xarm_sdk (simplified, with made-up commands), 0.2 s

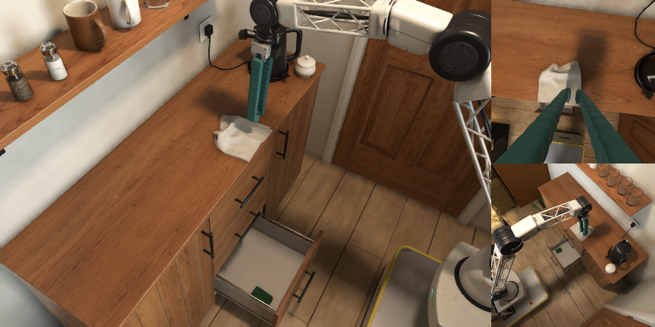R 1013 -20 840, 6 0 -100, 1 -100 0, 18. Camera 513 942 1822, 31 -57 -76, -86 -51 3
arm.set_servo_cartesian([1012.7, -20.4, 840.1, -179.9, -3.2, 0.6])
arm.set_gripper_position(79)

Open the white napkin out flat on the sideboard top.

arm.set_servo_cartesian([990.4, -34.8, 810.9, -180.2, -0.2, 0.1])
